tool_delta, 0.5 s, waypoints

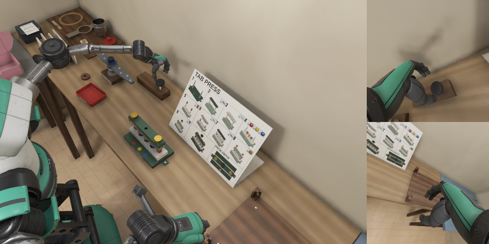R 12 806 278, 1 100 0, 91 0 41, 50, tips 15 14 124, 24 79 126, 7 79 126, -10 40 66, -21 39 59. L -106 931 1085, 0 100 0, -60 0 -80, 60, tips 15 -10 124, 24 -84 125, 6 -84 125, -10 -40 66, -21 -39 59. Base. Camera 1064, 0 77 64, 100 0 0

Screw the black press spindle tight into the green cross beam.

R500500500500500500501t500500500i500500500m500500500r500500500l500500500 L498505545501501494501t500500500i500500500m500500500r500500500l500500500 B500500500
